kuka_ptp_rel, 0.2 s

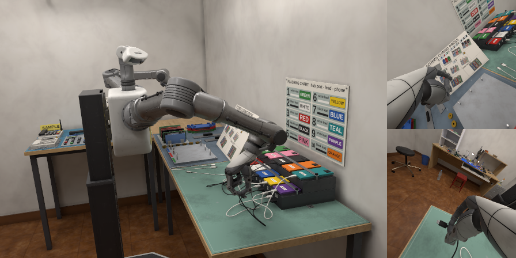R joints 91 99 -115 96 -73 96 15, 371 -562 144, 6 -14 -99, -99 12 -8, 0, tips 19 44 123, 20 58 124, 7 48 68, -11 47 60. L joints 103 130 -98 131 -79 54 -173, 378 406 284, 0 0 -100, -97 23 0, 0, tips 27 -86 102, 31 -119 131, 6 -43 70, -10 -41 63. Torso joints 711. Base. Camera -4 -1508 633, 22 95 -24, 97 -24 -5

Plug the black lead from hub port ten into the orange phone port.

R: PTP_REL {A1 1.47, A2 -1.56, A3 2.25, A4 3.34, A5 -7.11, A6 1.54, A7 -9.30}
L: PTP_REL {A1 0.01, A2 0.09, A3 0.01, A4 0.04, A5 0.02, A6 0.01, A7 -0.04}
